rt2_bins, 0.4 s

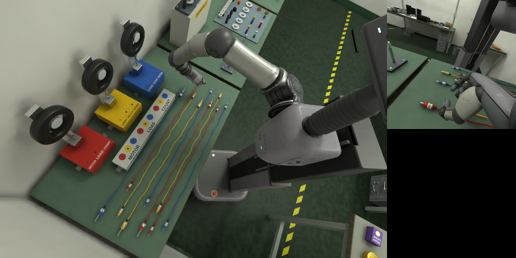R 315 -403 75, -31 -41 -86, -76 65 -3, 11, tips 14 23 91, 14 57 92, 5 36 62, -8 34 55. Base. Camera 474 205 891, -15 -36 -92, -99 -2 17

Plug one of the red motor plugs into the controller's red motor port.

0 127 125 109 130 135 152 218 128 128 128 128 128 128 128 128 128 128 128 128 128 128 128
